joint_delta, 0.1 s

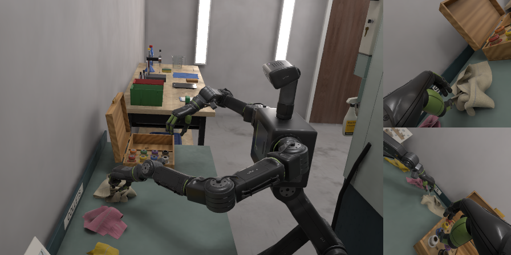R joints 91 64 -69 133 -112 69 -132, 440 -162 226, 24 11 -97, 88 40 26, 38, tips 15 21 124, 23 73 125, 6 74 125, -10 40 66, -21 39 60. L joints 78 32 -86 79 -126 28 -149, 668 69 73, 33 -21 -92, -78 49 -40, 12, tips 15 -34 123, 24 -62 125, 6 -60 125, -10 -40 64, -21 -39 58. Torso joints 397. Base. Camera 484 1286 792, -7 -93 -35, -100 5 7

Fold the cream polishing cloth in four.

R499501500501499499500501t500499500i500500500m500500500r500500500l500501500 L522508433455655369349501t500502501i500499500m500498500r500500502l500500502 B500500500
